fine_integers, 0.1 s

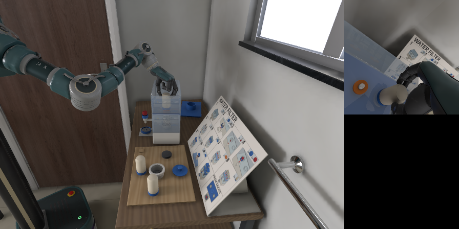R 628 -348 263, -7 -7 -99, 71 -70 0, 37, tips 14 20 125, 24 73 125, 6 73 125, -9 40 61, -21 40 55. Base. Camera 138 -1043 628, 53 70 -49, 80 -60 0
62813,-34840,26338,28596,11932,-1499,3742,1435,2036,12459,2384,7274,12546,646,7282,12519,-944,3995,6077,-2144,3965,5499,0,0,0

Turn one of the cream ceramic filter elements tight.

62778,-34894,26378,24394,18747,-1282,4283,1388,1733,12459,2386,7577,12548,650,7578,12518,-953,4002,6033,-2118,3965,5508,-2,-2,-2
